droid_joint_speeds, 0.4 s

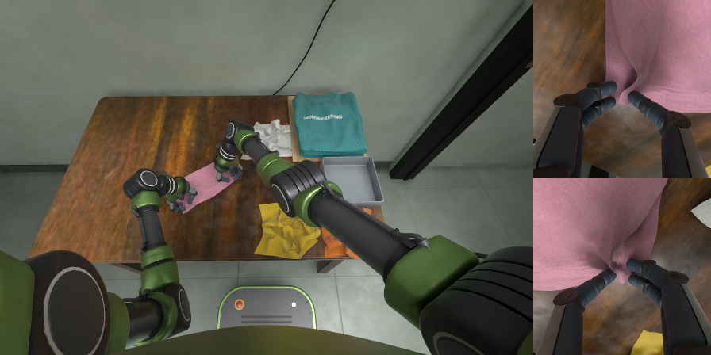R joints -30 47 25 39 -79 76, 579 141 20, 1 -2 -100, 55 -83 2, 14, tips 0 -16 145, 12 14 147, -12 15 146. L joints 21 -2 100 37 -87 107, 467 303 21, -1 2 -100, 60 -80 -2, 15, tips 0 16 145, 12 -15 146, -12 -15 146. Torso joints 621. Base. Head 0 60. Camera 101 2 859, 50 0 -87, 0 -100 0

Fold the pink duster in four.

[-0.02, -0.01, 0.02, 0.00, 0.01, 0.02, 0.96, 0.000, 0.005, 0.003, 0.000, -0.008, 0.003, 0.000, -0.007, 0.003, -0.04, 0.01, -0.01, -0.01, 0.02, 0.03, 0.98, 0.000, -0.011, -0.001, 0.000, 0.008, -0.002, 0.000, 0.008, -0.002, 0.000, 0.000, 0.000, 0.000, 0.00, 0.00]
